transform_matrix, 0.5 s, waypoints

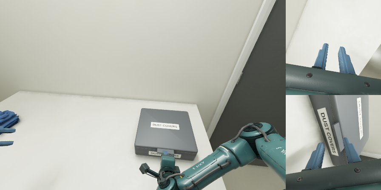R 391 -171 900, 77 -25 -59, 56 -20 81, 42. L 419 316 1144, 51 -42 -75, -83 0 -56, 24. Base. Head -11 34. Camera 116 -18 1448, 81 -16 -57, -20 -98 0
right matrix: 0.324 0.556 0.766 0.391 0.946 -0.202 -0.253 -0.171 0.014 0.806 -0.591 0.900; gripper: 0.042
left matrix: -0.231 -0.830 0.509 0.419 -0.908 -0.004 -0.418 0.316 0.349 -0.558 -0.753 1.144; gripper: 0.024
base: 0.000 0.000 0.000
head: -0.201 0.601

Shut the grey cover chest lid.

right matrix: 0.328 0.814 0.479 0.349 0.945 -0.291 -0.151 -0.125 0.016 0.502 -0.865 0.958
head: -0.203 0.604
